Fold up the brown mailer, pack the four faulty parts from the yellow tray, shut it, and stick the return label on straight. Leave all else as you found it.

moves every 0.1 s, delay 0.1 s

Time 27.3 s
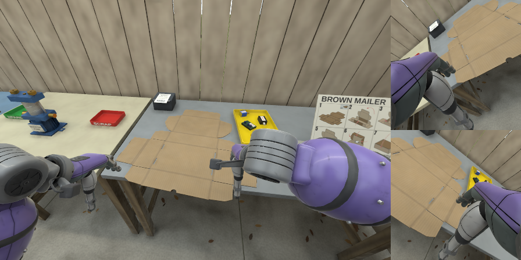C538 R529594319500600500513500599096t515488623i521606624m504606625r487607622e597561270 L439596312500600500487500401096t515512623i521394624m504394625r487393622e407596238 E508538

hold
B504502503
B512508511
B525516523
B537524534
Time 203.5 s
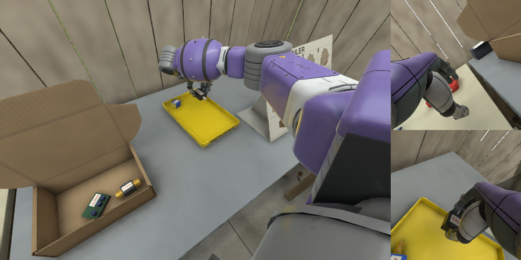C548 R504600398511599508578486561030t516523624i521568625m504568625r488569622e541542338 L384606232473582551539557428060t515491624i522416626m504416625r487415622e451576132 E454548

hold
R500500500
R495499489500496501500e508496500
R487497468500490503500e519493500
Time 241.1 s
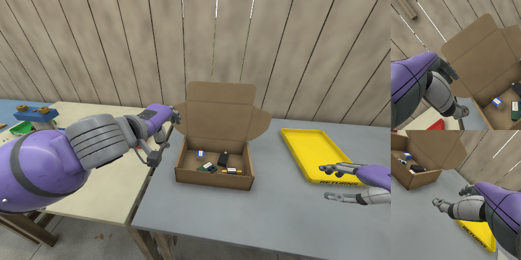C538 R591589301497598517483483597043t572578593i526636605m504636617r484623615e614571201 L483569339518587547470550419060t515491624i522416626m504416625r487415622e399566276 E508537

Rt488525481i501507493
Rt492508495i500503496m500506494r499507492
Rt495502500r500503496
Rr500502498 Lt508496501i500494499m500498500
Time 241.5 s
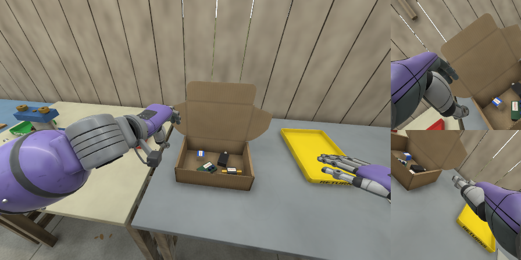C538 R591589301497598517483483597030t558603574i527643597m504653603r483644598e614571201 L483569339518587547470550419060t515491624i522416626m504416625r487415622e399566276 E508537

Lt535477497i501481497m500488501r500494500
Lt553453483i503462488m500467499r499478498
Lt545434465i504453477m500448488r497458489
Lt510429454i504463477m501452482r496455482
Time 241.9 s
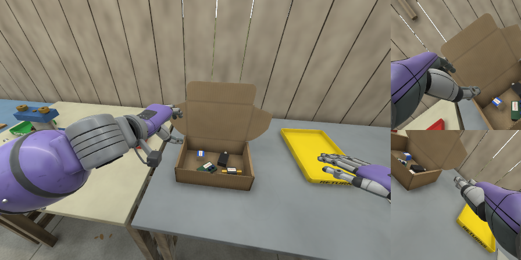C538 R591589301497598517483483597029t556604574i527643597m504653602r483645597e614571201 L483569339518587547470550419054t569448610i524378615m504382624r486392620e399566276 E508537

Lt486447463i502482485m501466479r497465479
Lt485474481i501493493r498482486
Lt491491494i501496496m500492492r499492493
L501501500t496497498r499497497
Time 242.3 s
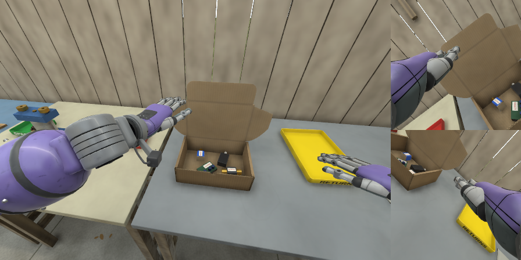C538 R591589301497598517483483597029t556604574i527643597m504653602r483645597e614571201 L483569339518587547470550419030t559398574i527357598m504348604r483356599e399566276 E508537

R488493508 L511509502503502499500t497498499
R473483519499501500500 L526520505508505496500t498499501
R464476526499502500500e514480546 L536527507510508495500
R464474528e502497554 L538530507511508495500
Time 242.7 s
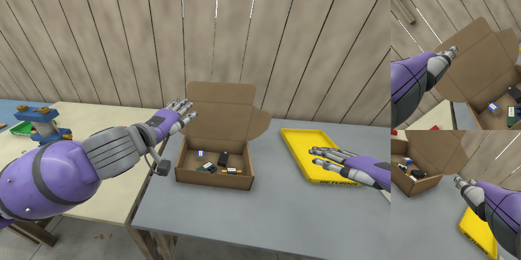C538 R582584307497599516484484597029t556604574i527643597m504653602r483645597e618565212 L492576341524582553467558425030t556396574i527356597m504347602r482355598e404574275 E508537

R464473528501501501500e491511559 L538529507511508494500t498499500
R463472528501501501500 L539530507511508494500t499500500
R462470528502501501500 L539530508511508494500t496498500
R463469527 L539529507511508494500t499500500e530529487
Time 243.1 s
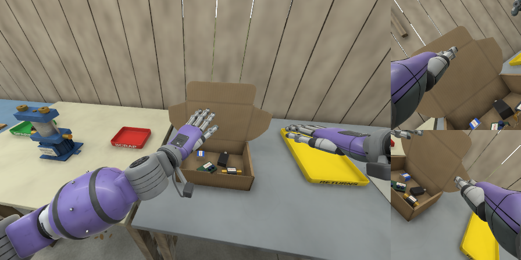C538 R567572319497599517486483598029t556604574i527643597m504653602r483645597e613569238 L509588344537570561465571439030t554396575i527356597m504347602r482355598e415587271 E508537

R464470526 L531522509509507495500t501500500e526520492
R462469526502500500500 L519512513
R463470526502501500500 L507502513502501499500
R462470527 L502499507
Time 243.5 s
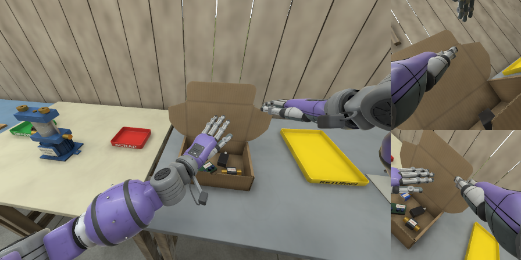C538 R552560329497598518487481597029t556604574i526643597m504653602r483645597e601566261 L518594349543563564464577448030t556396574i527356597m504347602r482355598e423593270 E508537

R462473528500501501500 L500499502t501500500
R462476530500502501500
R461481533499502500500 Lt501500500
R461487536498503499500 Lt499500500
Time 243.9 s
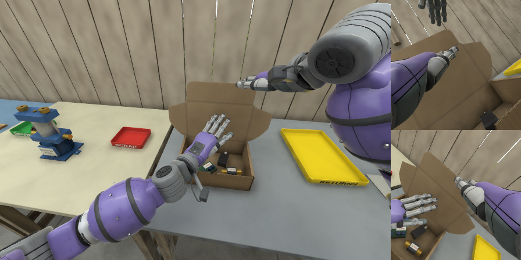C538 R536550342497598517489483598029t556604574i526643597m504653602r483645597e586557278 L519594349543563564464578448030t557396574i527356597m504347602r482355598e423593270 E508537

R462498538497503499500
R464508539497504499500
R474517526497503499500
R488521506
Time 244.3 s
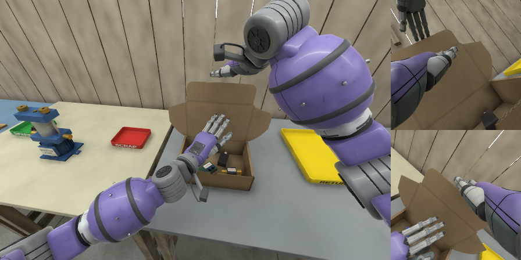C538 R522552356500599512494488599029t556604574i526643597m504653602r483645597e571551287 L519594349543563564465578448030t556396574i527356597m504347602r482355598e423593270 E508537

R498519489
R500511480
R498506476501500501500
R497504475i500500501
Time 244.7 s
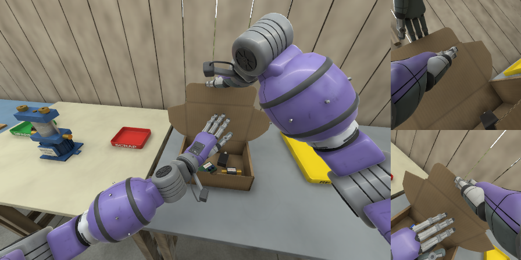C538 R521557349499599513494487599029t556604574i527644596m504653602r483645597e573557285 L518594349543563564464578448030t556396574i527356597m504347602r482355598e423593270 E508537

R497505476501500500500
R497506477501500500500
R497510480506500500500i500498503
R497515485512500500500i500498503e514519485
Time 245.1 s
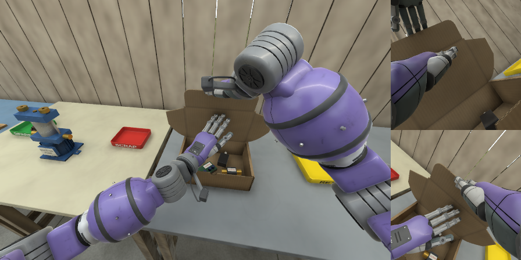C538 R519559340499598518494482598030t556604574i527646594m504653602r483645597e575562282 L518594349544563564464578448030t556396574i527356597m504347602r482355598e423593270 E508537

R497518491517500501500i500498502e517523481
R498519495518500501500i500497503
R498520497518499501500i500497504e511529476
R498520500518499501500i500496505e508530474 Lr500499499
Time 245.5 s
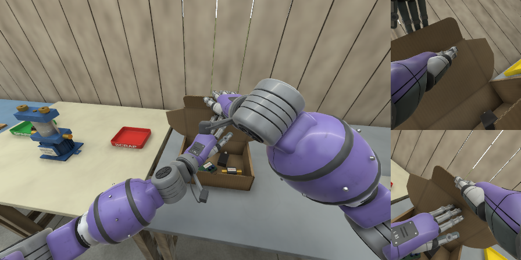C538 R518565338497590543495457590030t556604574i527646594m504653602r483645597e581572274 L518593349544562565465578448030t556396574i527356597m504347602r483356598e423593270 E508537

R498520501518500501500e508527473
R498519501518500501500i501496504
R499515501513499500500i501497503 Lr499499498
R499509500506499500500i501497503
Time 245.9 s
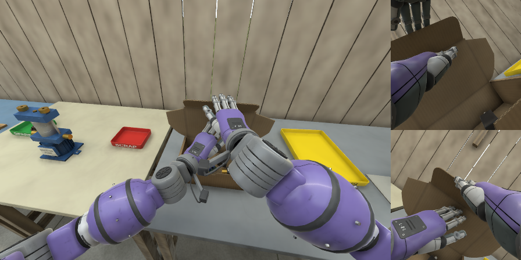C538 R518571339496577563496437577030t556604574i527644596m504654602r483646596e584582263 L518594349544562565465578448030t556396574i527356597m504347602r483356598e423593270 E508537

R499504501i500496504
Rr500499502
Ri500496504 Lr499499499
Ri501496504r500498502 Le503504497
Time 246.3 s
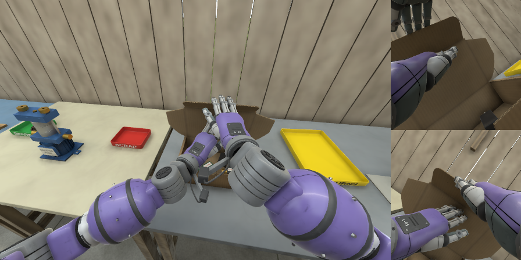C538 R517571339496576564496435576029t556604574i527643597m504654602r482647595e585582263 L519594349544563565465578448030t556396574i527356597m504346602r483356598e423593270 E508537

Rr500498502 Le511513488
Le518518481
Rr500498502 Le521519479
Lr499499499e523517480
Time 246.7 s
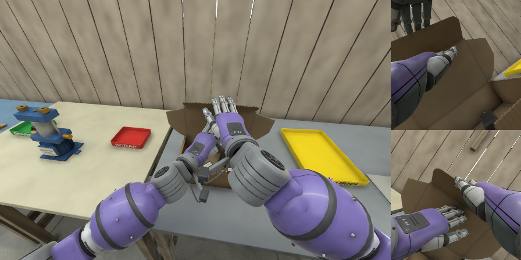C538 R517572339496576564496435576029t556604574i527642597m504654602r482645597e585582263 L518594349544563564465578448030t556396574i527356597m504346602r483356598e430600263 E508537

Le523515481
Rr499499501 Le525513481
Ri500498503 Le526512482
Lr498499498e527511483
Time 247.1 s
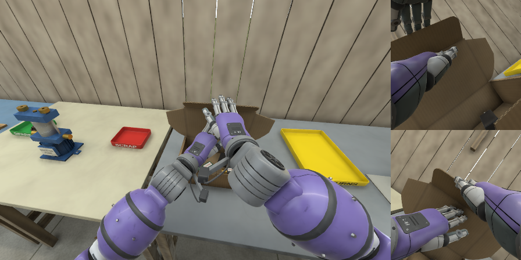C538 R517572339496576564496436576029t556604574i527643597m504654602r482644598e585582263 L518594349544563564465578448030t556396574i527356597m504346602r483355598e439606255 E508537

Le529509483
Le531507483
Lr498500500e532505483
Ri501497503r500500501 Le525503488
